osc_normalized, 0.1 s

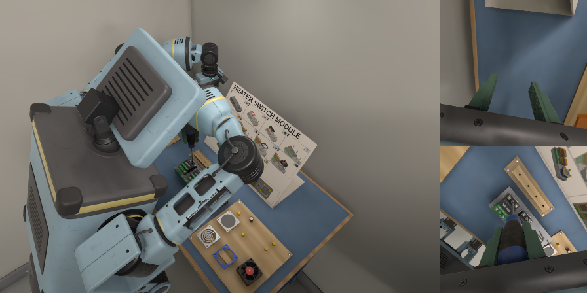R 376 69 198, -1 -5 -100, 94 -34 1, 29. L 600 317 126, 1 0 -100, -100 0 -1, 51. Base. Camera 79 -553 973, 36 53 -76, 85 -53 4

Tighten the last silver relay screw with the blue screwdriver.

[-0.003, 0.000, 0.000, 0.001, 0.001, -0.357, 1.00, 0.000, 0.000, 0.000, 0.000, 0.000, 0.000, 0.08, 0.000, 0.000, 0.000]
